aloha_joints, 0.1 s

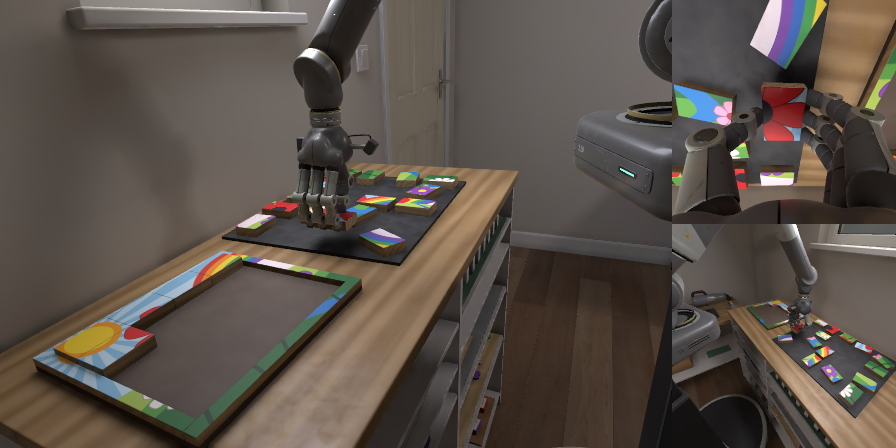R joints 30 40 2 103 -10 42 -106, 547 -247 69, 2 3 -100, 40 92 3, 48, tips 0 -38 175, 30 34 178, 0 34 178, -30 34 178. Torso joints 843. Base. Camera 448 625 385, 10 -93 -36, -99 -7 -8
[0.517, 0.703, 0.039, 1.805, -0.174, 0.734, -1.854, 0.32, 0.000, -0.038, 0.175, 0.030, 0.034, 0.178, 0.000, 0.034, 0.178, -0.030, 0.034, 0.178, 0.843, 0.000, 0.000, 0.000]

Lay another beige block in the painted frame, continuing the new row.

[0.420, 0.675, -0.002, 1.799, -0.142, 0.765, -1.672, 0.22, 0.000, -0.013, 0.168, 0.030, 0.022, 0.175, 0.000, 0.020, 0.174, -0.030, 0.021, 0.175, 0.843, 0.000, 0.000, 0.000]
